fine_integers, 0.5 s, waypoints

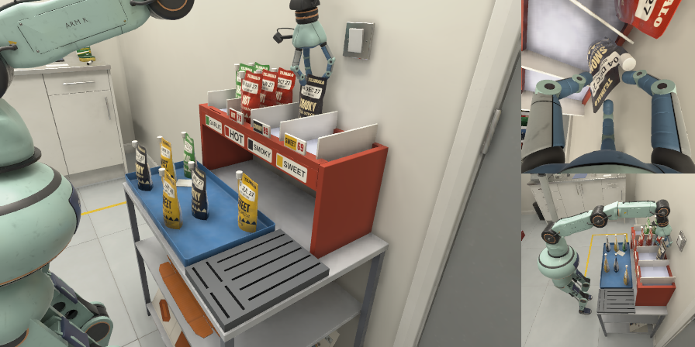R 740 -69 410, 24 0 -97, 97 0 24, 51, tips 0 -34 146, 29 14 147, -29 17 146. Base. Camera 57 -773 571, 52 73 -44, 82 -58 2
73952,-6863,40981,20970,20883,2559,5114,0,-3430,14640,2947,1448,14661,-2900,1691,14644,0,0,0

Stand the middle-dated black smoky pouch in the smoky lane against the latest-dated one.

70730,-4569,44344,20951,20819,2620,5106,0,-3415,14639,2888,1595,14663,-2967,1752,14636,20,7,0
